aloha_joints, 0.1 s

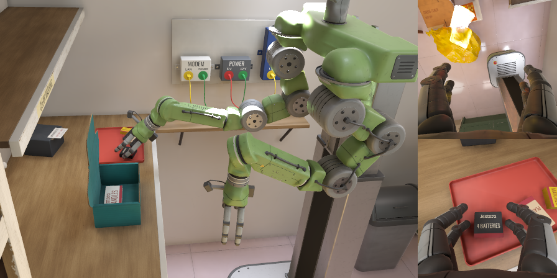R joints 5 -24 80 46 8 -70 125, 638 -288 38, 64 -22 -73, -32 -95 0, 69, tips 18 -43 147, 18 43 147, -18 43 147, -18 -43 147. L joints 3 -63 87 94 114 157 -171, 330 201 64, 4 -3 -100, -20 -98 2, 126, tips 18 74 147, 18 -74 147, -18 -74 147, -18 74 147. Torso joints 691. Base. Camera 577 1055 851, -17 -85 -50, -99 16 5
[0.049, -1.093, 1.518, 1.643, 1.994, 2.739, -2.993, 1.00, 0.018, 0.074, 0.147, 0.018, -0.074, 0.147, -0.018, -0.074, 0.147, -0.018, 0.074, 0.147, 0.086, -0.421, 1.394, 0.796, 0.146, -1.227, 2.185, 0.55, 0.018, -0.043, 0.147, 0.018, 0.043, 0.147, -0.018, 0.043, 0.147, -0.018, -0.043, 0.147, 0.691, 0.000, 0.000, 0.000]

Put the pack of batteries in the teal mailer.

[0.049, -1.095, 1.518, 1.645, 1.994, 2.739, -2.993, 1.00, 0.018, 0.074, 0.147, 0.018, -0.074, 0.147, -0.018, -0.074, 0.147, -0.018, 0.074, 0.147, 0.090, -0.423, 1.376, 0.797, 0.135, -1.194, 2.177, 0.45, 0.018, -0.035, 0.147, 0.018, 0.035, 0.147, -0.018, 0.035, 0.147, -0.018, -0.035, 0.147, 0.691, 0.000, 0.000, 0.000]
